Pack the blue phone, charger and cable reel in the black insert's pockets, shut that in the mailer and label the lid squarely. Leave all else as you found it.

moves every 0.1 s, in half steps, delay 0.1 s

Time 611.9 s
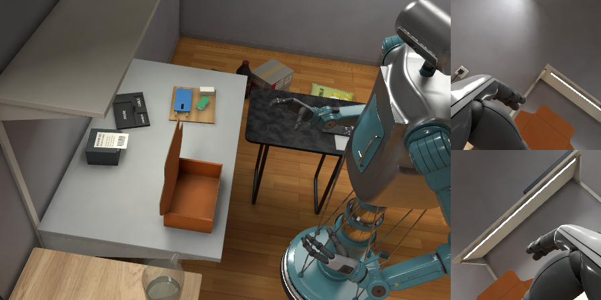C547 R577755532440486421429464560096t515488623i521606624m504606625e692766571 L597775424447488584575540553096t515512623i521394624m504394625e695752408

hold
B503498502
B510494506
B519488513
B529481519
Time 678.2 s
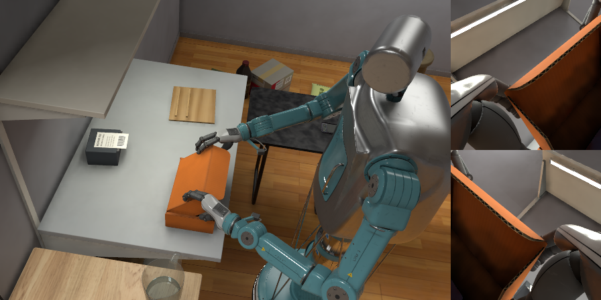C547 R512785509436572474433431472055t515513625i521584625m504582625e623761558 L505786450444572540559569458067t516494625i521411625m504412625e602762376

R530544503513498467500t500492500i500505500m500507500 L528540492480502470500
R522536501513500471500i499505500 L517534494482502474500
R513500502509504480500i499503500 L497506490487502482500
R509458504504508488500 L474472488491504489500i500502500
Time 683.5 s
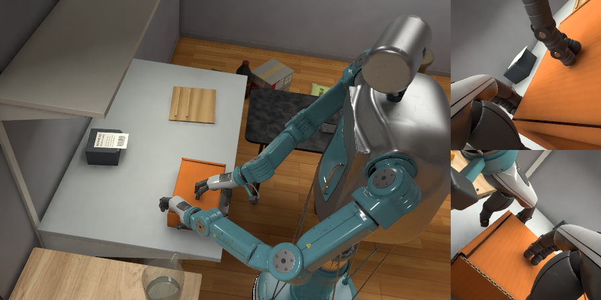C547 R518796467485599502402485513081t515499624i521596625m504594625e592758523 L486804453470594516562532429060t515491625i521416626m504416625e564742381

R502434522499500503500m500500501e488492526 L473464493i500500499
R516426542502500515500m500498500e506502548 L482446485e481462476
R523430549502500522500m500497500e515506556 L487440482e484462470
R521442543504500521500 L488446484e490468476
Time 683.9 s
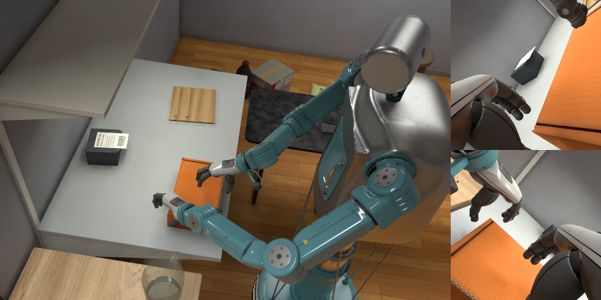C547 R519783473481598503403480513080t515499624i521594625m504596626e591757528 L481795451470594516562532429059t515491625i521416625m504416625e560737380

R514466527504500514500 L494470490
hold
L500500500
hold
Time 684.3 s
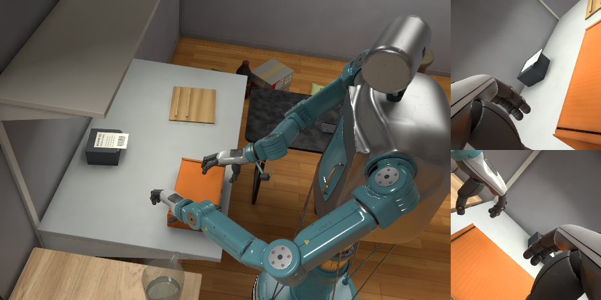C547 R522777478472596504405472512080t515499624i521594625m504594625e593757535 L480790450470594516562532429059t515491625i521416625m504416625e559732376

hold
R482490520499504505500t500506500i501494500m500495500 L500474500500502500500t500495500i500506500m500505500
R461480540500506512500t500512500i501489500m500489500 L499444498500504500500t500489500i500511500m500511500
R443472560499508517500t500512500i500488500m500488500 L497418495504512500500t500489500i500512500m500512500
R433470571500508519500t500512500i500488500m500488500 L499410491508524498500t500489500i500512500m500512500
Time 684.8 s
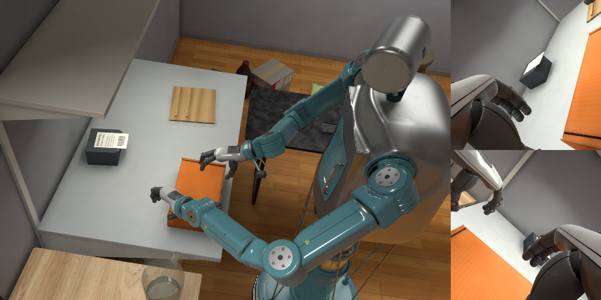C547 R518775482469595505406468515069t515505624i521588625m504589626e592757537 L480784450470594516561532428050t515486625i521422625m504421625e558730375

R428466578499508522500t500511500i500488500m500488500 L496406486511530498500t500491500i500505500m500505500e491452473
R427464579499510522500t500510500i500488500m500488500 L495410484512534497500t500497500i500505500m500505500e499482487
R428464578499510522500t500509500i500495500m500494500 L496414486513536499500t500496500
R425464578499510522500t500502500i500496500m500496500e486476534 L496412489513536499500t500495498i500504499
